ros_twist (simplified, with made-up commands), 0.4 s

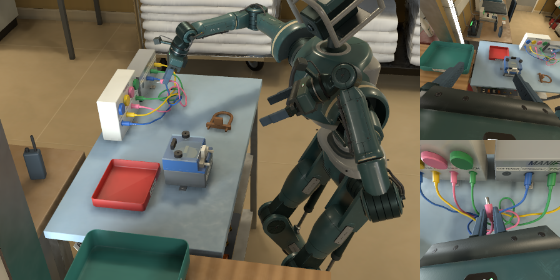R 470 -471 113, 43 -7 -90, -17 -99 0, 14. L 315 253 402, 78 -35 -51, -47 -88 -12, 110. Base. Camera 718 1364 1189, -17 -78 -60, -97 25 -4

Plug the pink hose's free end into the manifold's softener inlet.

right_twist: {linear: {x: 0.032, y: -0.087, z: -0.082}, angular: {x: -0.02, y: -0.03, z: -0.55}}
right_gripper: {position: 0.000}
left_twist: {linear: {x: 0.000, y: 0.000, z: 0.000}, angular: {x: 0.00, y: 0.00, z: 0.00}}
left_gripper: {position: 0.110}
cmd_vel: {linear: {x: 0.000, y: 0.000}, angular: {z: 0.000}}
